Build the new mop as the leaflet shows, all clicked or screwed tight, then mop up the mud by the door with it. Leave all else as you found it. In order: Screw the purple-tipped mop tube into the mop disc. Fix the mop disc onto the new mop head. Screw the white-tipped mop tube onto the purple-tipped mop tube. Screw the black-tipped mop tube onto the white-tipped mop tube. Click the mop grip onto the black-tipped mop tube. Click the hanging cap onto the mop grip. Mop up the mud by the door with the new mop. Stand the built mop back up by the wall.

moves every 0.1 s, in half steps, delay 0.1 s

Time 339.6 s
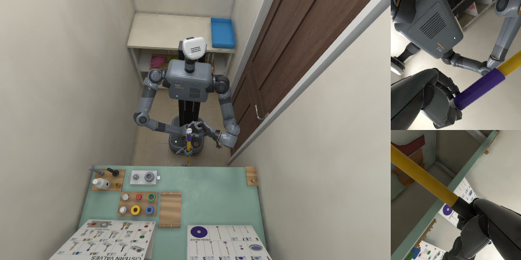C564 R499794335446504416584501446033t517490623i524540566m506539566r487536560e426749389 L508711348403499475525502403021t509472623i525435625m506434625r486457557e584767396

hold
L503518497
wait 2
L501516496
Lt512457479i498523491m500523489
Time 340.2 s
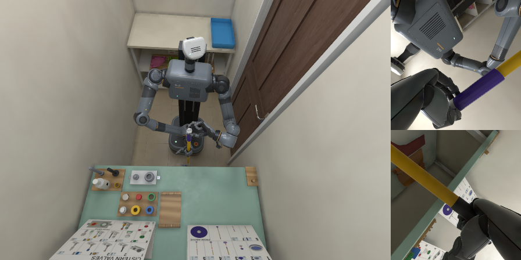C564 R499794335446504416584501446033t517490623i524540566m506539566r487536560e426749389 L508712348403499475525502403021t508472622i525435625m506434625r486457557e584767396

L501512496t504484496i499508498m500508497
L501510498t500501500i500499500m500499500
L502506501t501501500i500499500
L501500502t502501500i500498500m500498500
Lt501501500i500498500m500498500
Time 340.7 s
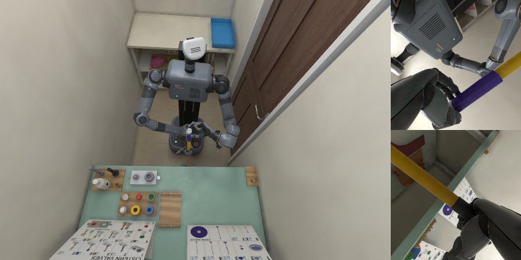C564 R499794334446505416584501446033t517490623i524540566m506539566r487536560e426749389 L509712348403501475525502403026t507476623i525433625m506432625r486457557e584767396

L499494504t502505500i501495500m500495500r500501501
Lt506509500i501491499m500491499r500501505
Lt508513500i501487499m500487499r500503507
Lt506509501i501491500m500491500r500502507
